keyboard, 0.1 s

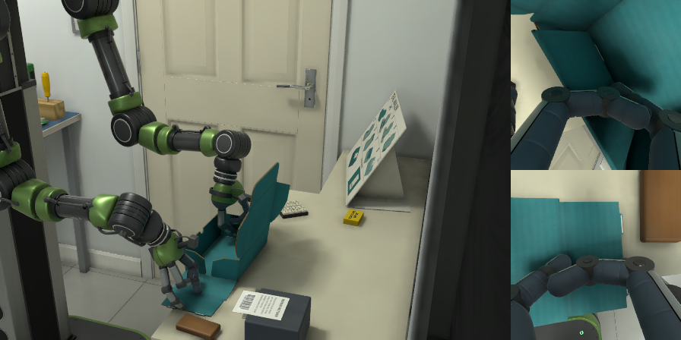R -140 761 1081, 41 87 -27, -35 -12 -93, 21, tips 0 -34 142, 12 -22 98, -12 30 147. L -25 745 1369, 37 92 9, -78 36 -51, 37, tips 0 23 145, 12 25 96, -12 -87 140. Base. Camera 1563, 0 39 92, 100 -1 0

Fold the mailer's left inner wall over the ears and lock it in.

R> x15 L> x24 thumb 0 -9 -6 index 0 -1 0 middle 0 6 3
